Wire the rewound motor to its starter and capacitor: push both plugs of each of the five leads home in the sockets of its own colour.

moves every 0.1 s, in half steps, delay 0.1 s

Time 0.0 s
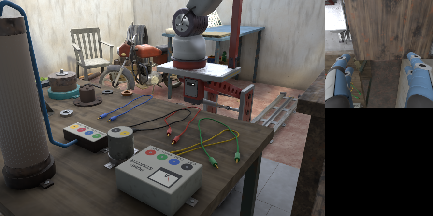C522 R658535469500600500579500439126t518426647i518574647m482574647r482426647e589453531

hold
R493502490t500504500i500496500m500496500r500504500
R481504471500502497500t500507500i500493500m500493500r500507500
R464508449499506496500t500510500i500490500m500490500r500510500
R449510433499510496500t500510500i500490500m500490500r500510500
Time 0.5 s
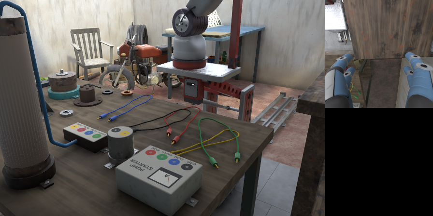C522 R655535465501600500579499438121t518431647i518568647m482568647r482432647e588453530

R435512427499512499500t500509500i500489500m500489500r500511500
R425512425499514499500t500507500i500489500m500489500r500511500
R416510430500514500500t500505500i500489500m500489500r500511500
R410508436500514500500t500505500i500489500m500489500r500511500
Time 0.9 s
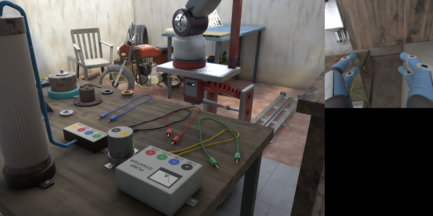C522 R639538449502600499572498431094t518443647i518554647m482554647r482446647e580453522

R407508444500512500500t500506500i500489500m500489500r500511500
R403508451500510500500t500507500i500489500m500489500r500511500
R400508460499504499500t500508500i500489500m500489500r500511500
R394506468497498500500t500509500i500489500m500489500r500511500
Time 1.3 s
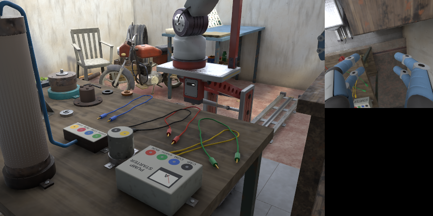C522 R619540439503600499567498426074t518451647i518541647m482541647r482459647e570451518

R392504475494492500500t500509500i500488500m500488500r500512500
R392506480494488500500t500509500i500488500m500488500r500512500
R392504486494490500500t500509500i500488500m500488500r500512500
R391504489496498501500t500510500i500489500m500489500r500511500
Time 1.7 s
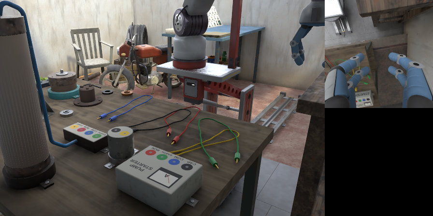C522 R596541435504600496572494431050t518462647i518528647m482528647r482472647e559445519

R393502493499506501500t500510500i500494500m500494500r500506500
R393502496501510501500t500511500i500496500m500496500r500504500
R392502499501514501500t500511499
R392502502501516501500t500505499i500492498m500492498r500508498
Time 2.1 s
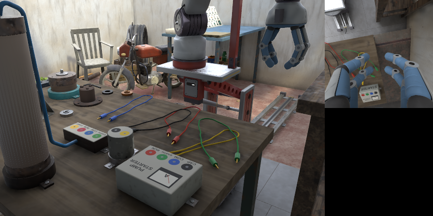C522 R574541435503600496568494427030t518475647i518521647m482521647r482479647e549441521

R392500505501518501500t500513495i500479492m500479492r500521492
R392500507501518501500t500502500i500500499m500500499r500500499
R392502507503518500500t500501501i500506501m500506501r500494501
R394502509503518500500
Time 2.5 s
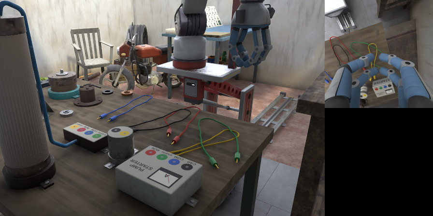C522 R552541436503600496558495419017t518481646i518514645m482514645r482486645e539438524

R394506509501520501500i500506502m500506502r500494502
R394508509501520501500
R394512509503520500500
R394514509503520500500
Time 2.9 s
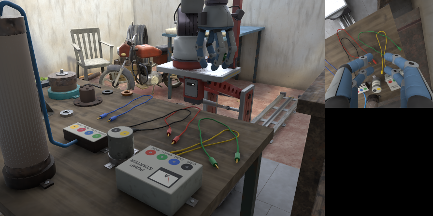C522 R529543438503600497546496411024t518480647i518520647m482520647r482480647e531437524

R394518509503520500500
R394522509504520502500
R396530509504520502500
R399538509503518500500
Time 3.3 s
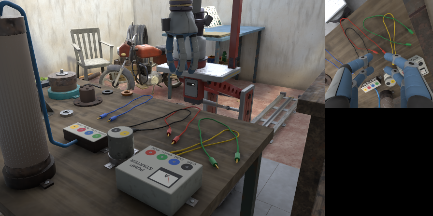C522 R510546441503600499534498406024t518480647i518520647m482520647r482480647e524438523

R403546508503518500500
R408556507506516500500
R418568505507514499500
R428580504509512497500
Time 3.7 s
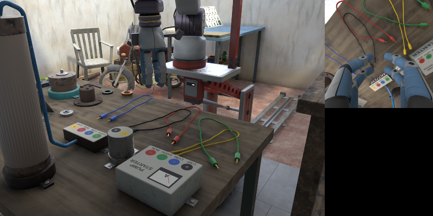C522 R491557443503600502522501403024t518480647i518520647m482520647r482480647e514443519

R448584502506510497500
R466582502501504499500
R483566502494500500500
R491550503493500501500
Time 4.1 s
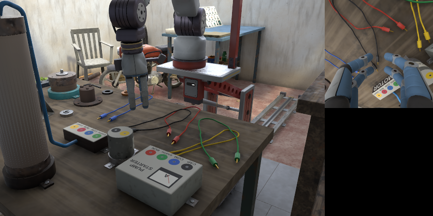C522 R481575443506600504518503402024t518480647i518520647m482520647r482480647e504453510

R497528503493500501500
R500512500
hold
hold
